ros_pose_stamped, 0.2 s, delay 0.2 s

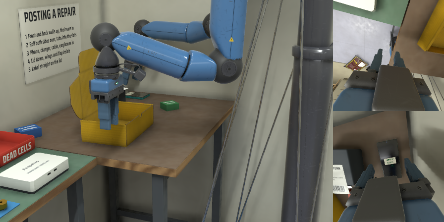R 657 -242 75, 29 2 -96, 5 -100 0, 88. L 334 395 122, 0 0 -100, 13 -99 0, 35. Base. Camera -300 1314 492, 43 -85 -29, -89 -45 0
right_pose: {position: {x: 0.6566, y: -0.2420, z: 0.0753}, orientation: {x: -0.989, y: -0.024, z: -0.149, w: 0.004}}
right_gripper: {position: 0.0878}
left_pose: {position: {x: 0.3337, y: 0.3952, z: 0.1219}, orientation: {x: -0.998, y: -0.067, z: 0.000, w: 0.001}}
left_gripper: {position: 0.0349}
base: {forward: 0.0000, left: 0.0000, turn_left: 0.000}

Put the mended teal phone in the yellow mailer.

right_pose: {position: {x: 0.6566, y: -0.2446, z: 0.0744}, orientation: {x: -0.990, y: -0.024, z: -0.142, w: 0.003}}
left_pose: {position: {x: 0.3330, y: 0.3953, z: 0.1221}, orientation: {x: -0.998, y: -0.068, z: 0.000, w: 0.001}}
base: {forward: 0.0002, left: 0.0001, turn_left: 0.000}
